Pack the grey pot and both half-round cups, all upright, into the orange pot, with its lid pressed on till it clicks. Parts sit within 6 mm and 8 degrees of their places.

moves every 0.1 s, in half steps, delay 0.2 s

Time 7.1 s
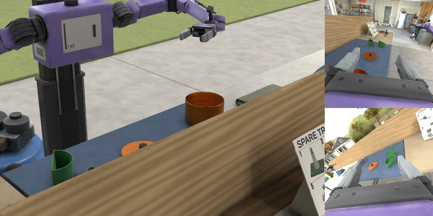C524 R318641647589507455456538419094e290671746 L531645747444507417418508556094e516631862

hold
B504500503
B514500512
B528501524
R509502492 B542501534
L509506495 B552502541
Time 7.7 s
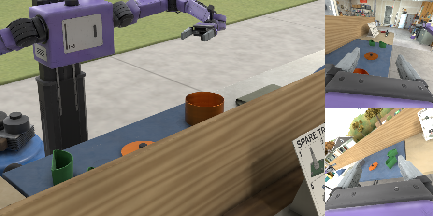C524 R322641644590506457458538417094e292671743 L533644748446507416417509554094e517631862

B558502547
R506500499 B561503550
B560503548
L500500503 B555502545
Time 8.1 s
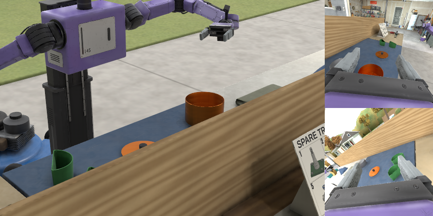C524 R360642618595507469469538413094e314671716 L556645749457507410410508543094e523631861

B547502537
R495498503 B536501528
B522501517
R488498506 L493496502
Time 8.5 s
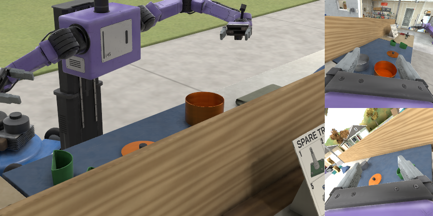C524 R400642599598507482480538410094e343671689 L577645753469507405405508532094e530631861

hold
hold
hold
R505500497
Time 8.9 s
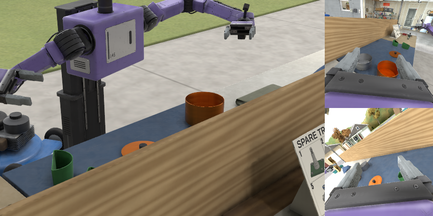C524 R404641597598507483482538409094e350671683 L579644754470507405405508530094e532631860

hold
hold
hold
hold
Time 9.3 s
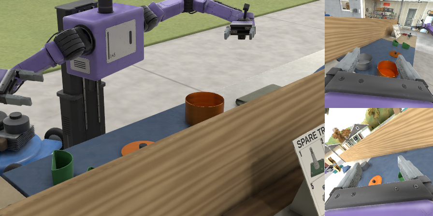C524 R405641597598507483482538409094e349671683 L580645754471507405405508530094e532631860

hold
R518502499502498504460 L496510492502498504460
R537504502505494509460 L489520481504496508460
R564508503510490516460 L491532460504486514460
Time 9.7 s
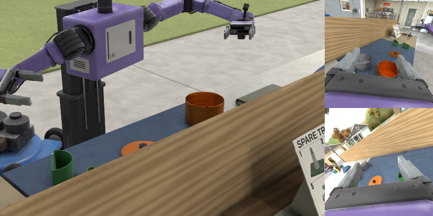C524 R405641597598507483482538409094e350671683 L580645754471507405405508530093e532631860

R587512503514488524460 L506536438502476517482
R612516508516486531460 L534530422499464514500
R630520514518484538480 L563518415497454510500
R638524523519484541500 L590510413496448505500
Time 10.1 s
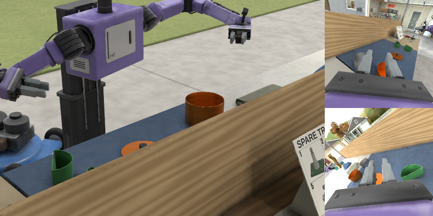C524 R415643597598517489483541411009e350668680 L579649748477506403403501523035e532631860

R641526531519484543500 L607506411496444502500
R640530540516486547500 L617512412500444500500
R637532546515488548500 L620522411504444501500
R634536551512492548500 L617538412512444502500
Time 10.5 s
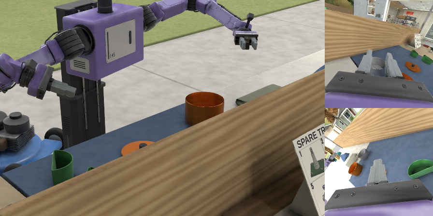C524 R436646601592538500481546413000e351661671 L592650734503503400400498497035e537627853

R629536557511494550500 L610552411517446504500
R624538563507496552500 L595568410525452507500
R619538569504500552500 L578582409532458511500
R615538574500504551500 L554596410537464514500
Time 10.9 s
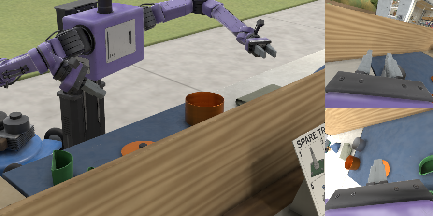C524 R457652609579561508473547416000e357651660 L610656720531509405405499469035e545628840

R608538579497506552500 L533604411542472518500
R603536583493510551500 L509608415545480521500
R598534586490514548500 L486606415547490525500
R592532589484518546500 L462604413548498526500e502490379
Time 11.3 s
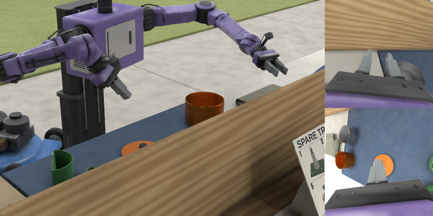C524 R474658620559581508460537416000e368642650 L619670706546530416412500452035e551636825

R590528593477522541500 L442594415546506526500e497496382
R585522596474524536500e630448463 L429582422541512525500
R584518600469528529500 L421570432534516525500
R580512605467532522500 L429552445527516521500
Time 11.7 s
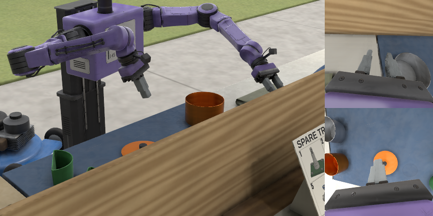C524 R487662632540592498447521418000e385633641 L615685694542552426413500451035e552635806

R576508610464534512500 L440536457520514516500
R571502613462534503500 L460520473512510510500
R567498618463534496500
R562494621464534487500
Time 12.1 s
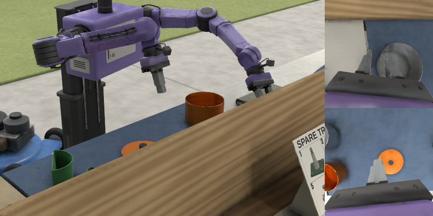C524 R502665650523594474431497428000e407625638 L603695684528569433409497458035e551637794

R557492628466534478500
R551490631470532471500
R543490632473528466500
R534490627480526464500
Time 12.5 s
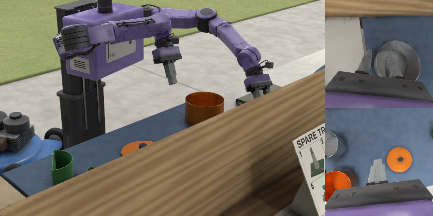C524 R511664669522585452418490443000e430615643 L601696683526571434409496460035e550637792

R526492618485522465500
R518494596491516470500
R509498572495512478500
R505498542498506486500 L498500499
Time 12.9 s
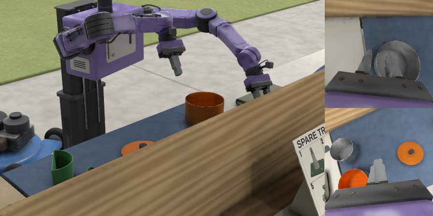C524 R517663689529574439410500456000e448608655 L601696683526571434409496460035e550637792

hold
hold
R500500503
hold
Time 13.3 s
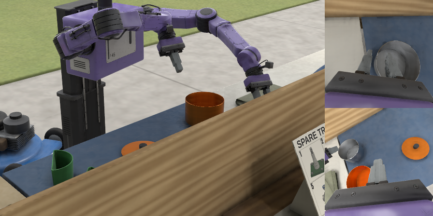C524 R517662696533571437409506460000e454607661 L601696683526571434409496460035e550637792

hold
L501512498
L502524494499500502500
L504542488
L507552482
L508552483
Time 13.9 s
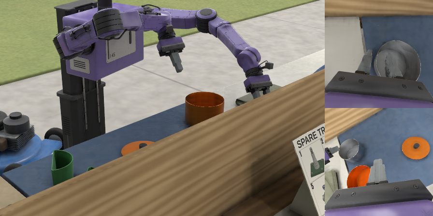C524 R517662696533571437409507460000e454607661 L601697683526571434409496460035e550638792

L505546484
L504532488
L503520493
L503510497
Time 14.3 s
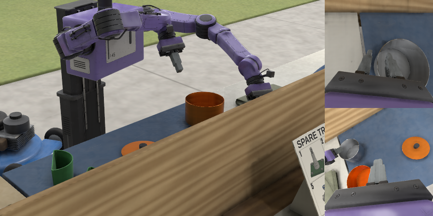C524 R518662696533571437409507460000e454607661 L602705680525571434409495460035e549644787

hold
hold
L500500500500500500465
hold
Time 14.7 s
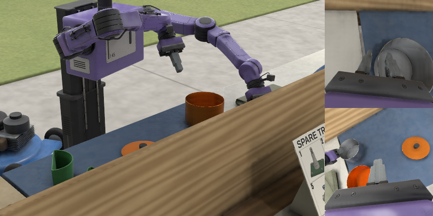C524 R518662696533571437409507460000e454607661 L603707679525571434409495460035e548646786

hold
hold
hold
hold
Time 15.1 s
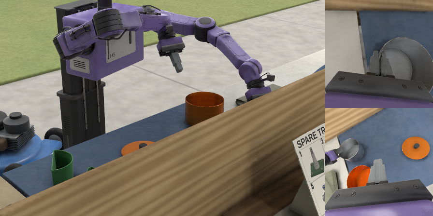C524 R517662696533571437409507460000e454607661 L603707679526571434409496460007e548646785

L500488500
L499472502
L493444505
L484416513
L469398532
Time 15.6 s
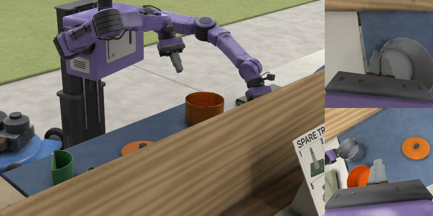C524 R518663696533571438409507460000e454607661 L603706679526571434409496460007e548645786

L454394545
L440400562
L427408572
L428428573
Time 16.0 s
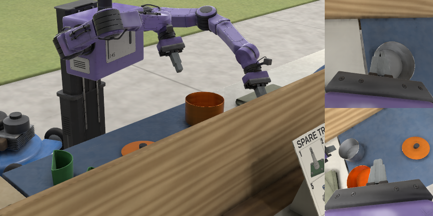C524 R517662696533571437409507460000e454607661 L598690684526570434409496460000e550635793

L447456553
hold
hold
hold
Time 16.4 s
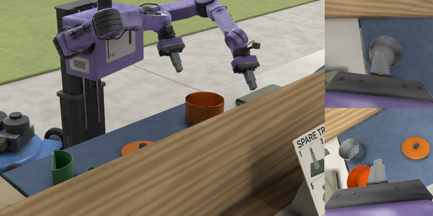C524 R517662696533571437409507460000e454607661 L588679694526570433409496460000e551624808

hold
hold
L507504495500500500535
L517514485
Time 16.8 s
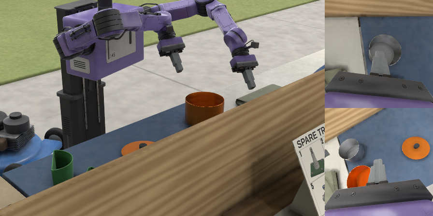C524 R518662696533571437409507460000e454607661 L588679694525570434409495460000e551623809

L536534468
L552550454
L560566448
L560574448
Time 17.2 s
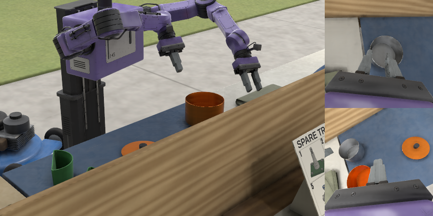C524 R517662696533571437409507460000e454607661 L591682691525571434409495460035e551625807

L544568461500500497500
L528556474
L514534488
hold
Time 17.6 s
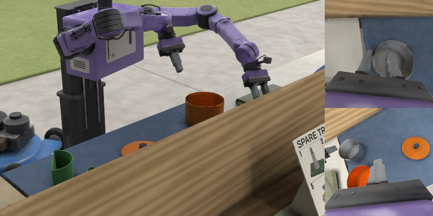C524 R518662696533571437409507460000e454607661 L599692684525571434408495460035e551634795

L503506500
hold
hold
hold
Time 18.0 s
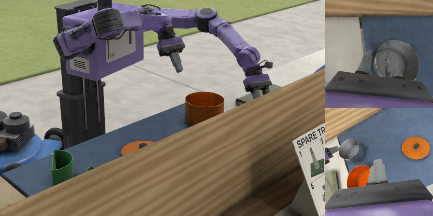C524 R518662696533571437409507460000e454607661 L601696683526570434408496460035e550637793

L502512494
L505524491
L507540485
L508552481
L509552482
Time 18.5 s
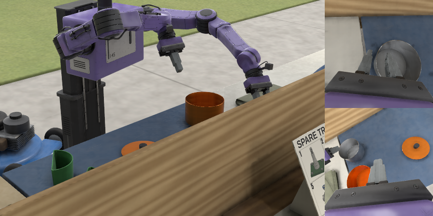C524 R517662696533571437409507460000e454607661 L601698682526570434408496460035e550638792

L507546485
L506532489
L502520491
hold
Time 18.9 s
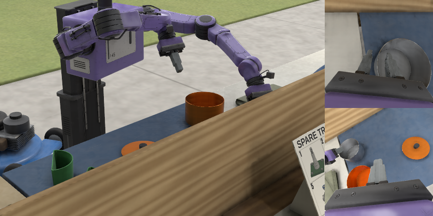C524 R518662696533571437409507460000e454607661 L602705680526571434408496460035e549644787

hold
hold
L502500501500500500465
hold
hold
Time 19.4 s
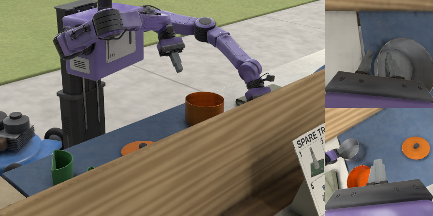C524 R518662696533571437409507460000e454607661 L603707679526570434408496460035e548646785

L500500500
hold
hold
L500488500
L499472502
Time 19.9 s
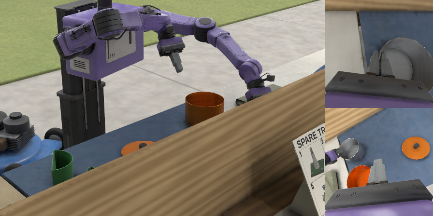C524 R517662696533571437409507460000e454607661 L603707679526570434408496460007e548646785

L493444505
L484416513
L469396529
L455388546
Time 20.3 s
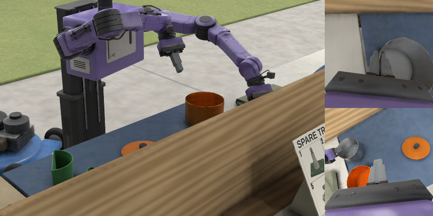C524 R518663696533571438409507460000e454607661 L603703679526571434408497460007e548644786

L437392562
L426402574500498503500
L415416583
L412428588
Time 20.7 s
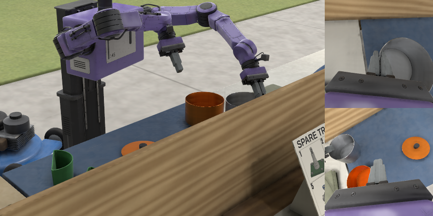C524 R518662696533571438409507460000e454607661 L596687686527570434408497460007e551632796

L405442593
L402454596
L398470598
L398484598
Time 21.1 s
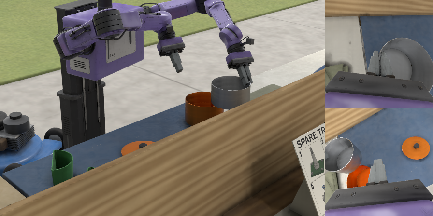C524 R518662696533571438409507460000e454607661 L582676699527571435409497459007e550621813

L407508590
L420528577
L442538553
L464538532
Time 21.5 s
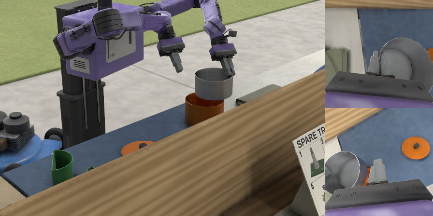C524 R518662696533571438409507460000e454607661 L568674714527571435409497459007e546618830

L480528515
hold
hold
hold
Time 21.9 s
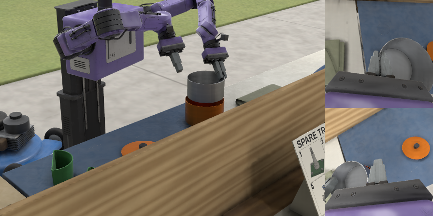C524 R518662696533571437409507460000e454607661 L562680719527571435409497459007e545621837

hold
L500498500497500503500
hold
hold
hold
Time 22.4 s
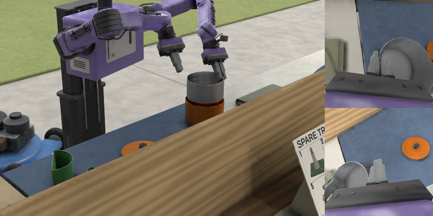C524 R518662696533571437409507460000e454607661 L562680719527571435409497459007e545621837

R508508506504500501500 L499508502
R521516512507500503500 L500520503500502503500
R544536525517498508500 L500534503
R564552536525498510500 L502544501
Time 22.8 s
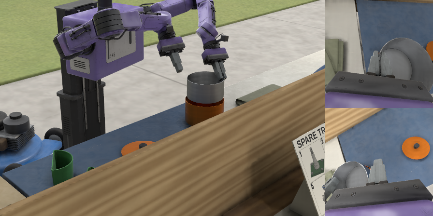C524 R518662696533571437409507460000e455607661 L562680719526571434409496459007e545622837

R579574545531498512500 L500556500
R582588548533498513500 L500562500
R567604538525498510500 L497562500
R546614526518498507500 L496552502
